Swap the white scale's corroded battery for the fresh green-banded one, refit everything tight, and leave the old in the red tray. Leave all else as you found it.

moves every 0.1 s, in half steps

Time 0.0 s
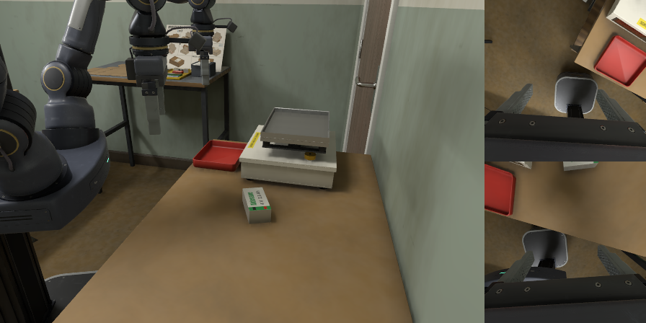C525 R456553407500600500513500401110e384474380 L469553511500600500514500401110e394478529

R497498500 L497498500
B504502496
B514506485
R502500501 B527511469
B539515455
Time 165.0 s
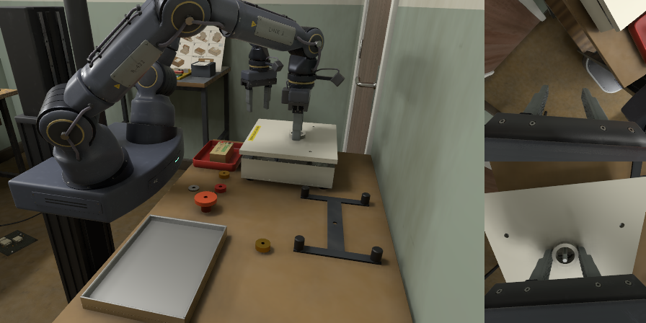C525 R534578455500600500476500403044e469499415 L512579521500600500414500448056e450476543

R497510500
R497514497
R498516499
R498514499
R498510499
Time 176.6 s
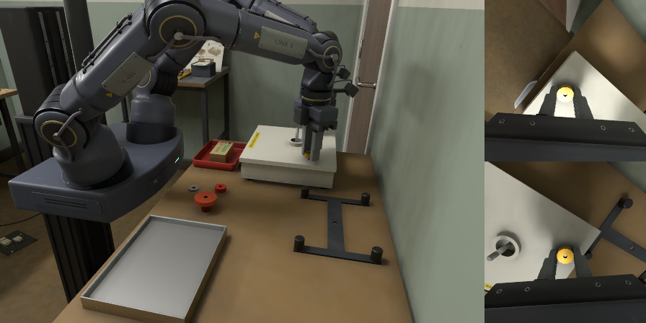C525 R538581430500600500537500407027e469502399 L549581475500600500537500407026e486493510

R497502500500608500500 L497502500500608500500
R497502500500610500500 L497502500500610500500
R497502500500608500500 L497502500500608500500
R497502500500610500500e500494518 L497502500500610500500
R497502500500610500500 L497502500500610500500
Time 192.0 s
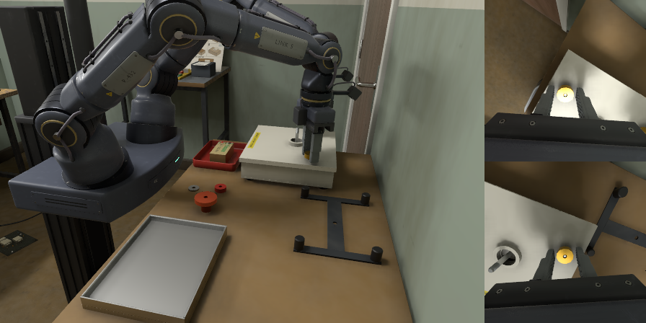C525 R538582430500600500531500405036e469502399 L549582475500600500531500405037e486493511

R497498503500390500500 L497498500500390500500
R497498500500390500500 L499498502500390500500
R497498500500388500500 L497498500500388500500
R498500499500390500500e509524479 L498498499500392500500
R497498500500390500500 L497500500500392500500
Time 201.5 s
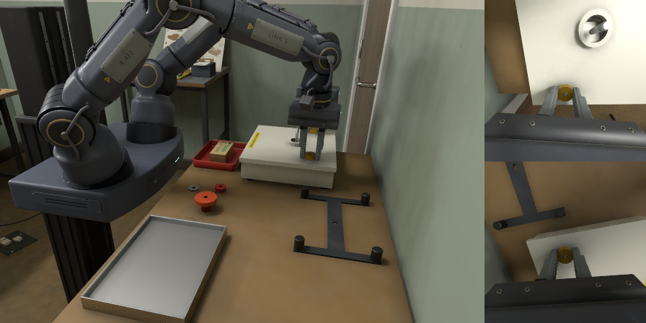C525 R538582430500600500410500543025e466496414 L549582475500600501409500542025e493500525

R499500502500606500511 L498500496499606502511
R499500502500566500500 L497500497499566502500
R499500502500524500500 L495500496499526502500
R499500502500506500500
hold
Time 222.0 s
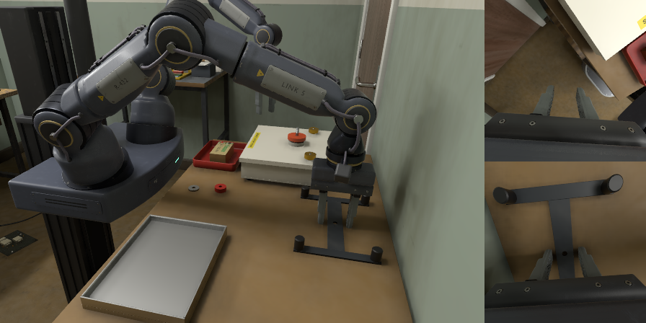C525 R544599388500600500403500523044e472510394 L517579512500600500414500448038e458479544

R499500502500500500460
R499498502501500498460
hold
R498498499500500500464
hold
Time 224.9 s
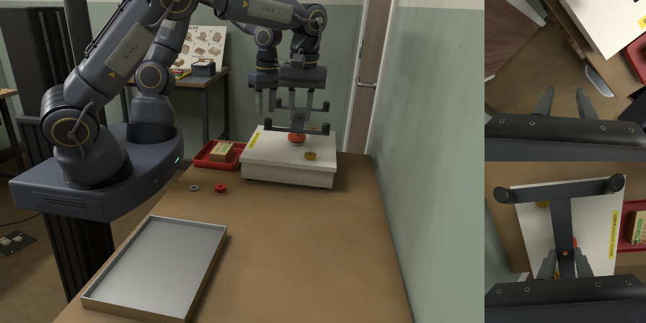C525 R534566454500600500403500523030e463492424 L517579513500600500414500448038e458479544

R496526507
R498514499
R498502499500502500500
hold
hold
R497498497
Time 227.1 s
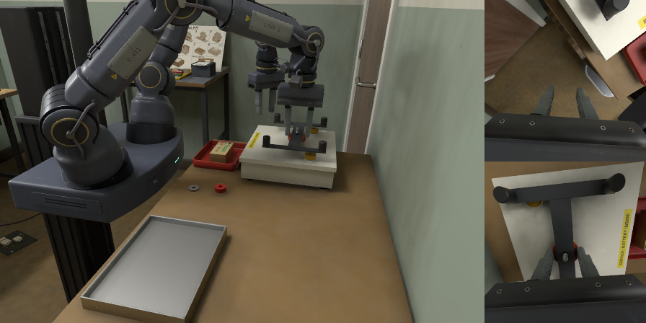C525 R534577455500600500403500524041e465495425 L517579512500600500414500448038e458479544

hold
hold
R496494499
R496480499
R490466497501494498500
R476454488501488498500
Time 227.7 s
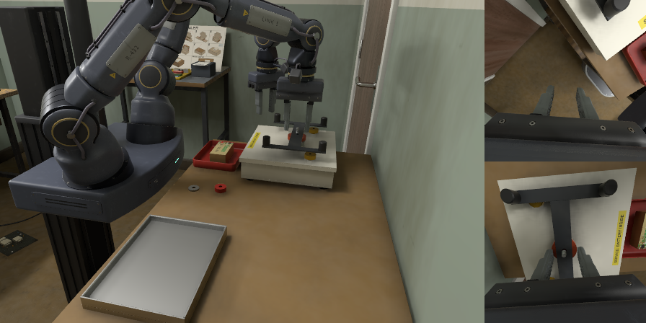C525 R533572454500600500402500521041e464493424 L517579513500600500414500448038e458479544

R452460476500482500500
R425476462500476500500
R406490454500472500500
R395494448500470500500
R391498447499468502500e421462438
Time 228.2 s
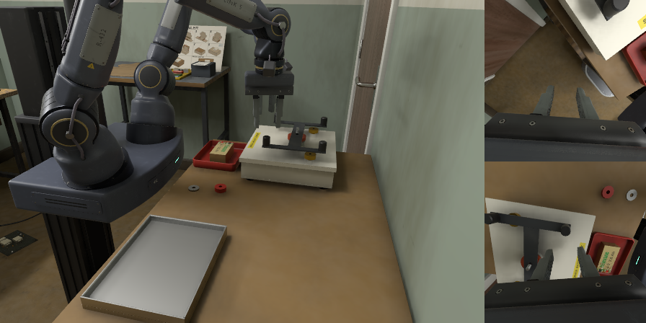C525 R510567443501600500400501496041e447481412 L517579512500600500414500448038e458479544

R393508448500468503500
R398528450500468503500
R404552453500468500500
R412566456500468500500
R411572458499468502500
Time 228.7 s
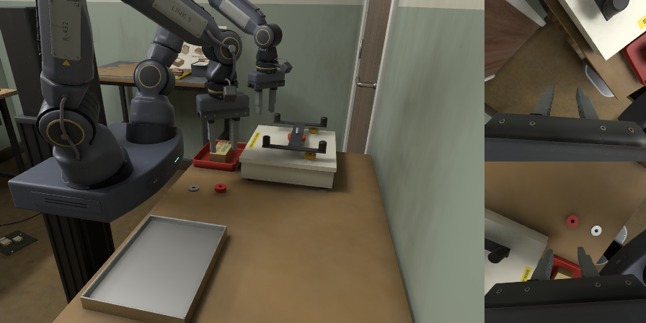C525 R487578431501600500405501469041e429476400 L517579512500600500414500448038e458479544

R416570460499470502500
R427562466500472500500
R443546474500478500500
R461532481500486500500
R478516489500494500500
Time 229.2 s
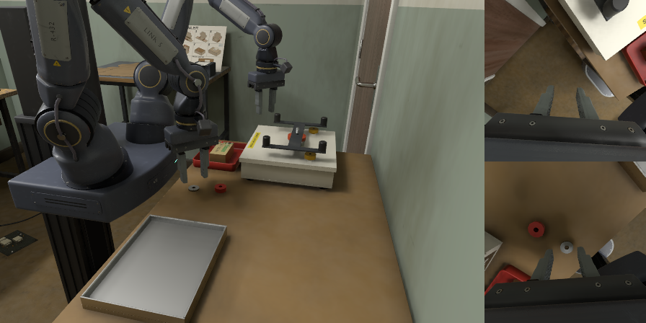C525 R469593423501600500414501448041e425475396 L517579512500600500414500448038e458479544

hold
hold
R500500500
hold
R500506500
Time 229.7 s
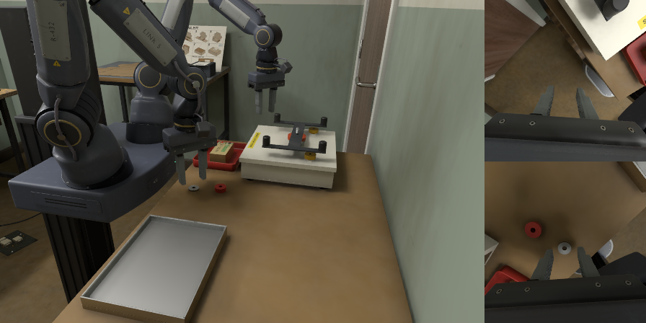C525 R469594422500600500415500448041e425476396 L517579512500600500414500448038e458479544

R500520500
R499528502
R499524502
R499514502
R500506500
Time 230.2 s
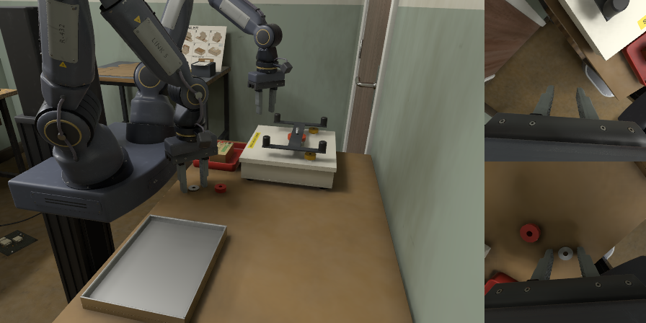C525 R469599423500600500414500448041e431477397 L517579512500600500414500448038e458479544

hold
hold
R497498500500500500460
hold
R497500500
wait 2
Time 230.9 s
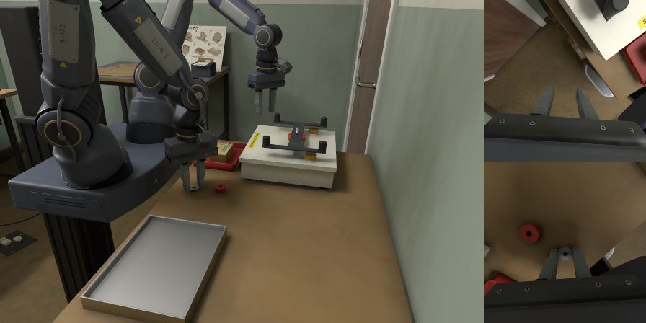C525 R469599423500600500414500448025e431477397 L517579512500600500414500448038e458479544

hold
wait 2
R500486500500498500500
R503472503500496500500
R518454510500488500500
R537442518500482500500
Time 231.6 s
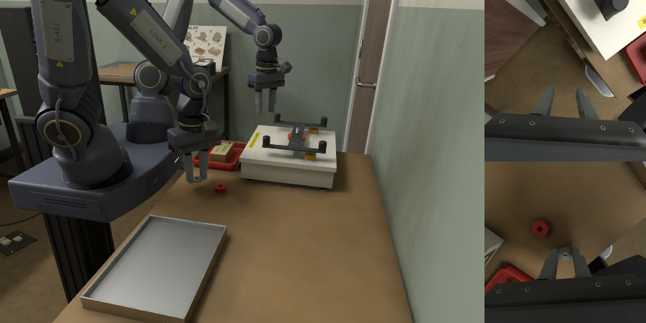C525 R472592424500600500418500443025e427476396 L517579512500600500414500448038e458479544

R555440527500478500500
R569440536500474500500
R575444538500472500500
R578446538500472500500
R578446538500474500500
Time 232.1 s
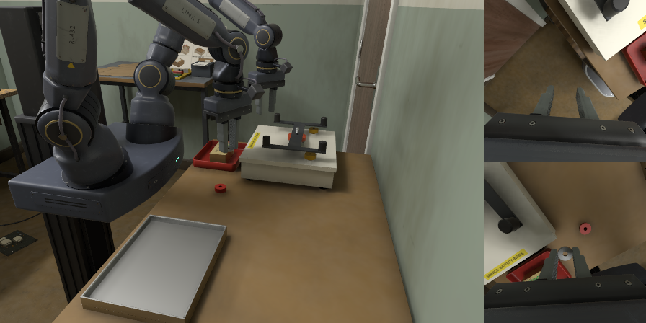C525 R492576434499600500434499424025e433477399 L517579512500600500414500448038e458479544

R576446539501474498500
R579452539501472498500
R584460540500472500500
R588472541500474500500
R588482544500474497500
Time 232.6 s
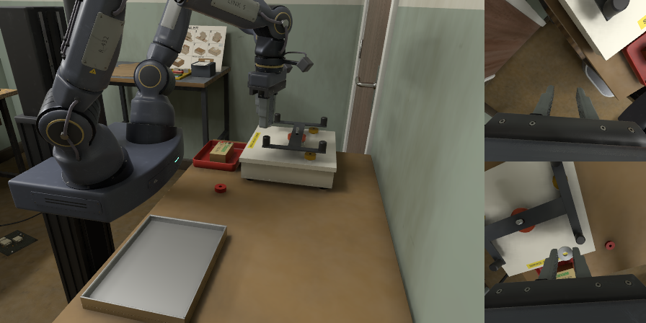C525 R513566444499600500454500411025e449483406 L517579512500600500414500448038e458479544

R588486544500474497500
R582490542501476498500
R569502533501480498500
R548514524500484497500
R527522512500488497500
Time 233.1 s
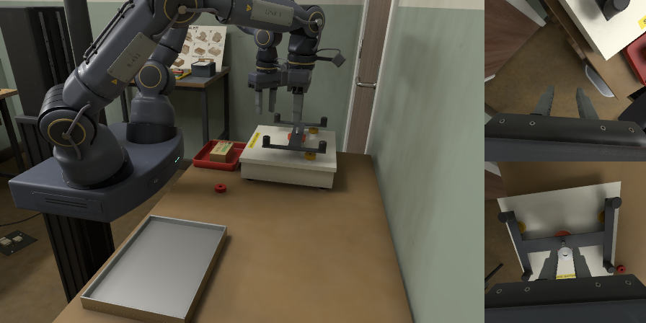C525 R533566454499600500473500404025e465495416 L517579512500600500414500448038e458479544

R510524503501492498500
R501514498e509510495
R498504499500500500500e507508495
hold
R497498500
hold
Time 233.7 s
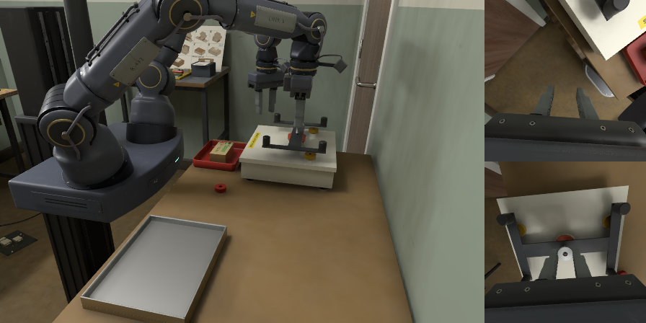C525 R534570455500600500476500403025e468497416 L517579512500600500414500448038e458479544

R494500501
R494502501
R496504499
R496506499
R498508499
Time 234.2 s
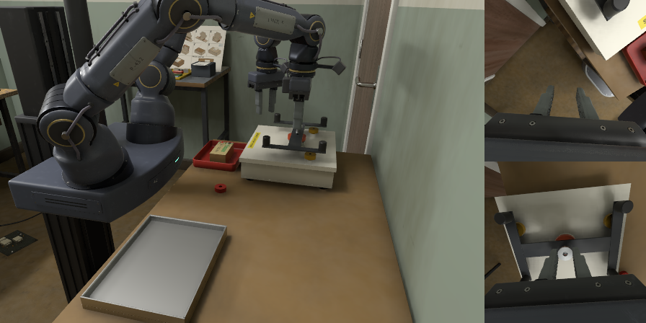C525 R534571455500600500476500403025e467497416 L517579512500600500414500448038e458479544

R498510499
R498516499
R496520499
R497516497
R498512499
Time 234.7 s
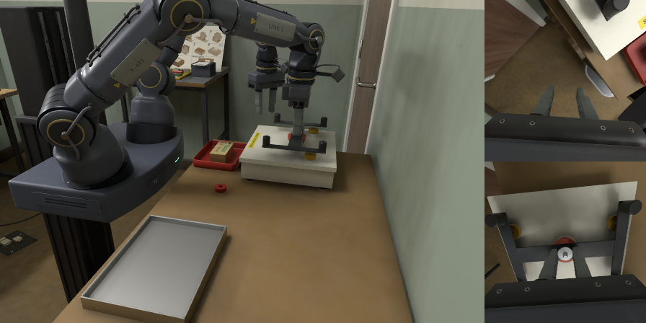C525 R534576455500600500476500403025e468498415 L517579512500600500414500448038e458479544

hold
R497502500
hold
hold
R497502500500500500512
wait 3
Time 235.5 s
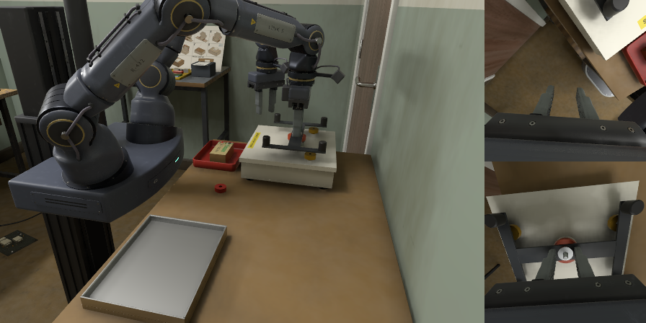C525 R534576455500600500476500403037e469498416 L517579512500600500414500448038e458479544

hold
hold
R498494496500498500500
R497482495500494500500
R488466490500486500505
R471458482500472500500
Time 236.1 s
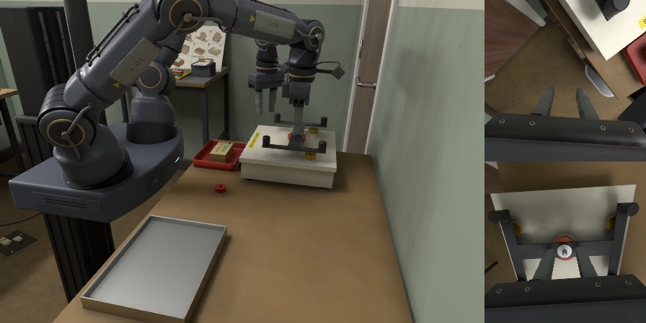C525 R534574455500600500480500402037e467497415 L517579512500600500414500448038e458479544

R448462465500456500500
R427478448500444500500
R408490435500434500500
R399496428500430500500
R404506431500432500500
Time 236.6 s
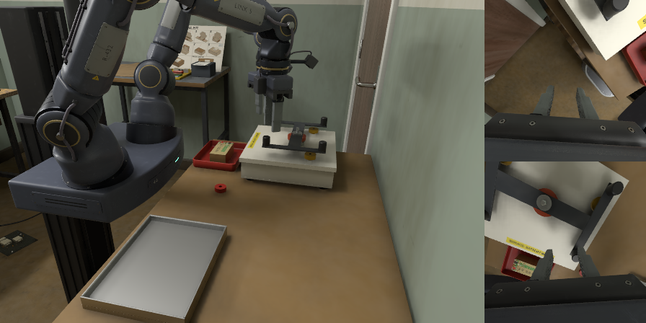C525 R513567440501600500535500406042e450486398 L517579512500600500414500448038e458479544

R413524439499436502500
R421546445499436502500
R427568450499432502500
R432578454502432501500e478508461
R439574458502440501500e485512465
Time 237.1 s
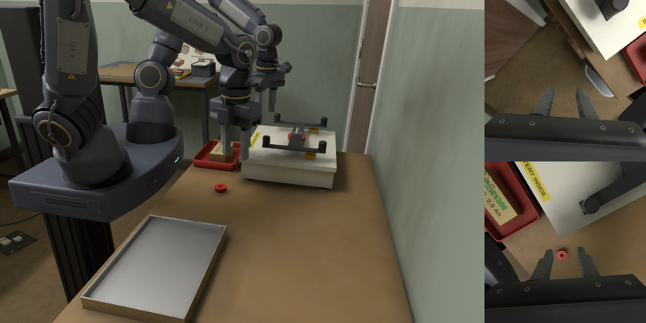C525 R492582425500600500583500445042e437483386 L517579512500600500414500448038e458479544

R454556468500454500500e491508477
R468536479498468499500e496506486
R482518488500484500500
R491506495500494500500
hold
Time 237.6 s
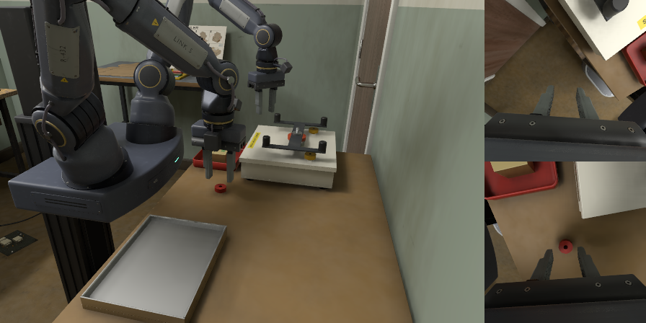C525 R485591420500600500595500468042e435485382 L517579512500600500414500448038e458479544

hold
hold
R500510500
R500520500
R500528500
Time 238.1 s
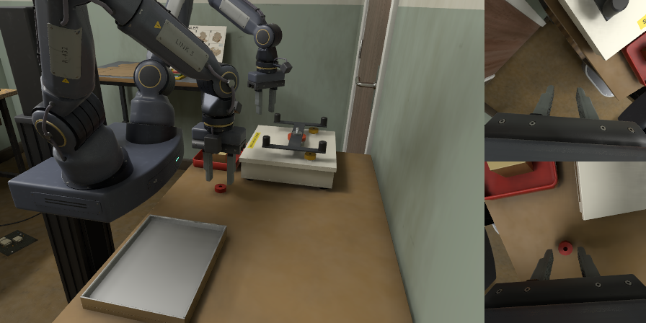C525 R485592420500600500595500468042e436485382 L517579512500600500414500448038e458479544

R500534500
R499526502
R499516502
hold
hold
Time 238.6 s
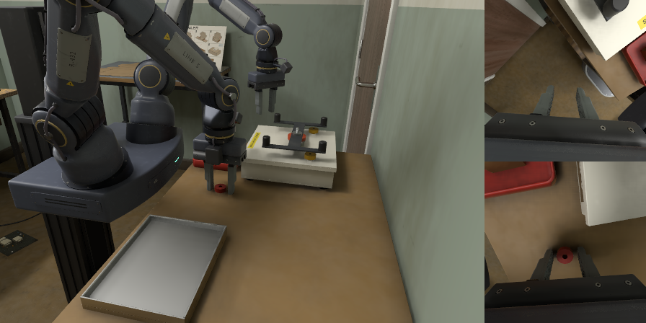C525 R485599420500600500595500468042e441488382 L517579512500600500414500448038e458479544

R498498499500500500460
R498500499500500500460
R499500502500500500460
hold
R497498500500500500467
R498498499
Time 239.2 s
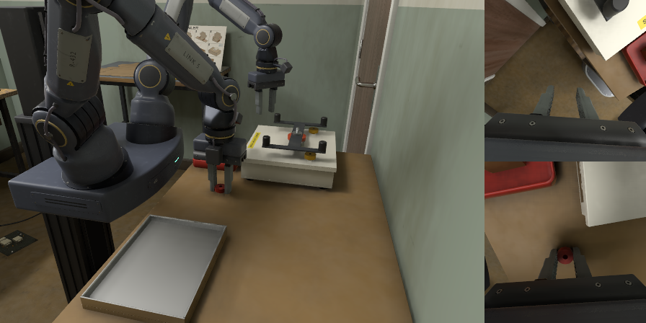C525 R485599420500600500595500468026e441488382 L517579512500600500414500448038e458479544

hold
hold
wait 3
R499486502500496500500
R500468503500490500500
R511446509500476500500
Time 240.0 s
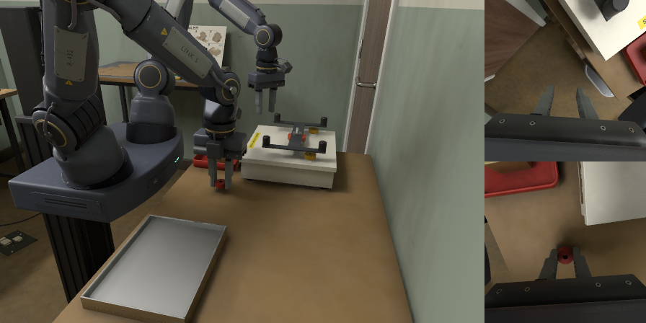C525 R486594420500600500596500473025e439487382 L517579512500600500414500448038e458479544

R523426516500460500500
R535418526500450500500
R546414535500444500500
R555418540500442500500
R561426545500442500500
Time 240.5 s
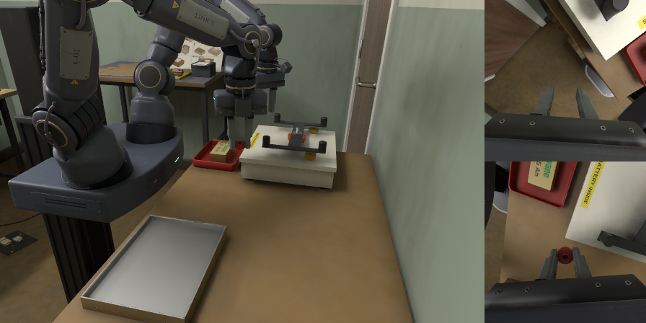C525 R498572429500600500597500522025e439486383 L517579512500600500414500448038e458479544

R569446551500442500500
R578466556500442500500
R583480560501442498500
R584486561500442497500
R586488563500442497500
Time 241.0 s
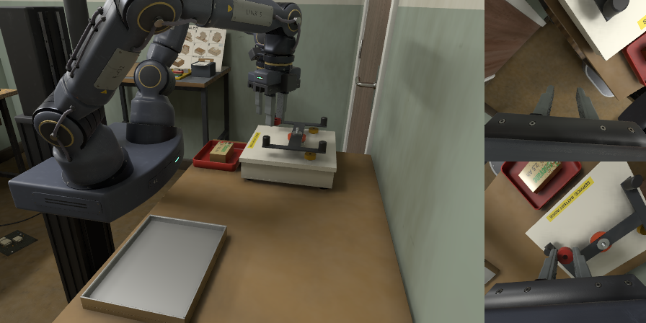C525 R520565444499600500572501570025e459496392 L517579512500600500414500448038e458479544

R581490559501444498500
R567502547501452498500
R550514536500462497500
R528522520500474497500
R509526508500484500500
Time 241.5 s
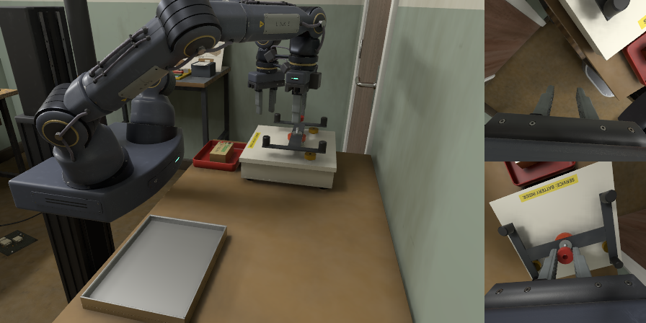C525 R534568455500600500542500591025e473507405 L517579513500600500414500448038e458479544

R501518498
R498506499501498498500
hold
hold
hold
R496500499
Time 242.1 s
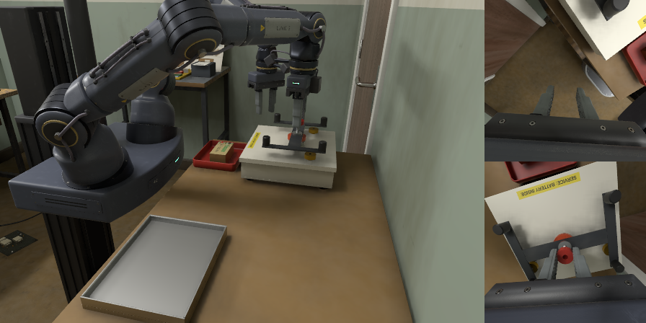C525 R534569455500600500540500591025e474508404 L517579512500600500414500448038e458479544

R494504498
R497506497
R498508499
R498510499
R498512499e507512495
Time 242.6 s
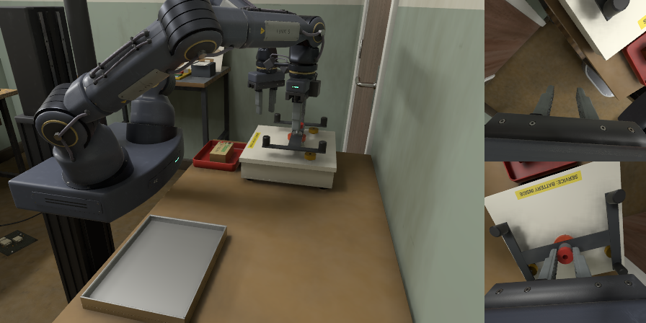C525 R534572455500600500540500591025e474508404 L517579512500600500414500448038e458479544

R498512499
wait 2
R498500499
hold
R498500499500508500500
R498500499500546500500
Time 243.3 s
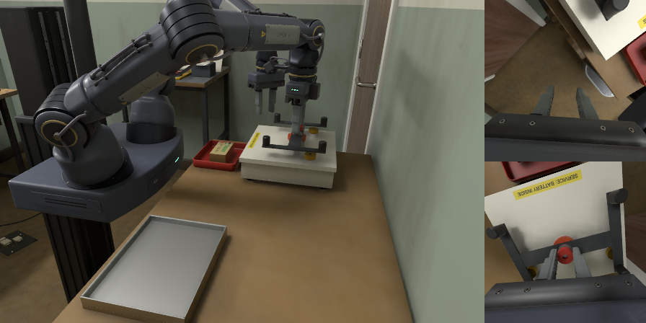C525 R534573455500600500542500591025e475509403 L517579512500600500414500448038e458479544

R498500499500586500500
R498500499500604500500
R497500497500608500500
R497500497499608502500
R497500497499608502500e496490515
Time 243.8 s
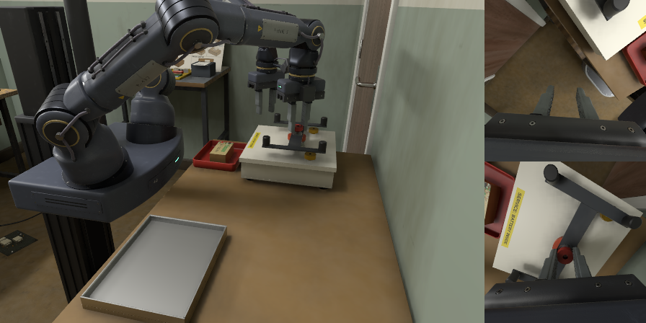C525 R534573455500600500598500521025e472504407 L517579513500600500414500448038e458479544

R497500497499608502500
R497500497499610502500
R497500497500606500500
R497500497500606500500
R497500497499608502500e496492515
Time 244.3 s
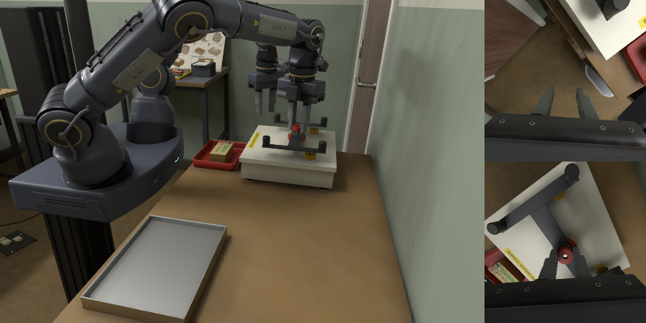C525 R534573455500600500570500428025e470500411 L517579513500600500414500448038e458479544

R496500499500608500500
R496500499500610500500
R496500499500608500500
R496500499502608501500
R496500499502608501500
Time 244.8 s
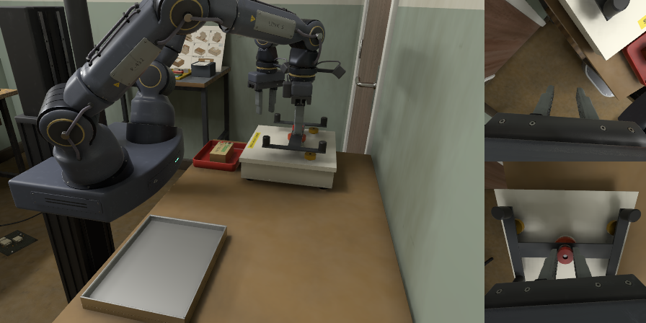C525 R534573455500600500477500403025e468497416 L517579512500600500414500448038e458479544

R496500499500610500500
R496500499500610500500
R496500499500606500500
R496500499500606500500e496496517
R497500500500608500500
